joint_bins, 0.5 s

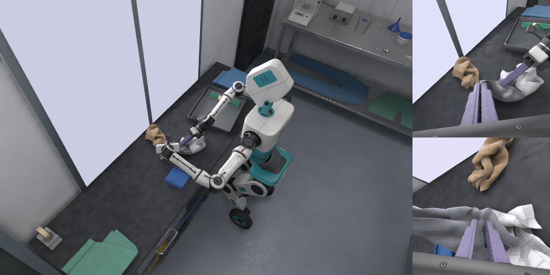R joints 96 -17 -112 74 59 -34 127, 477 307 59, 41 61 -68, -2 -74 -67, 20. L joints 96 94 -83 91 128 -70 -52, 475 445 218, 52 -56 -65, -72 -69 1, 3. Torso joints 253. Base. Camera -290 1231 1639, 33 -53 -78, -81 -58 6

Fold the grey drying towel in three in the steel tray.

131 132 130 136 128 123 131 68 128 128 128 128 128 128 128 11 128 128 128 128
